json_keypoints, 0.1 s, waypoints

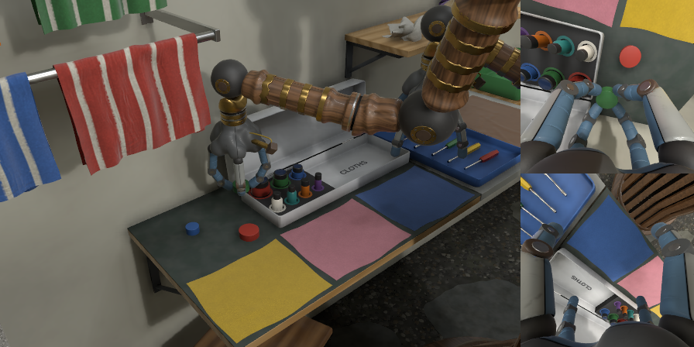R 401 -64 951, 0 0 -100, 0 100 0, 195, tips 0 -110 179, 109 0 179, 0 109 179, -109 0 179. L 618 360 886, 6 -7 -100, -84 53 -9, 36, tips 0 27 178, 28 0 178, 0 -28 178, -27 0 178. Base. Camera -261 929 1541, 70 -50 -52, -60 -80 -5
{"right": {"points": [401.6, -64.2, 1070.5, 401.3, -172.0, 950.7, 401.3, 43.4, 950.4], "thumb": [0.0, -109.6, 178.9], "index": [109.4, 0.0, 179.0], "middle": [0.0, 109.4, 179.0], "ring": [-109.4, 0.0, 179.0]}, "left": {"points": [609.8, 368.3, 1005.2, 594.1, 375.2, 883.2, 641.0, 345.7, 888.2], "thumb": [0.0, 27.3, 178.2], "index": [27.9, 0.3, 177.8], "middle": [-0.5, -28.0, 178.1], "ring": [-27.3, -0.2, 178.4]}, "base": [0.0, 0.0, 0.000]}

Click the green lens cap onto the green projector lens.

{"right": {"points": [401.8, -64.3, 1070.4, 401.7, -172.0, 950.4, 401.7, 43.4, 950.3]}, "left": {"points": [606.9, 318.9, 1016.6, 597.1, 321.4, 895.3, 631.5, 299.5, 898.9], "thumb": [0.0, 8.3, 167.8], "index": [1.7, 0.0, 162.7], "middle": [0.6, -0.9, 163.1], "ring": [0.7, -0.2, 162.2]}, "base": [0.1, 0.2, 0.000]}
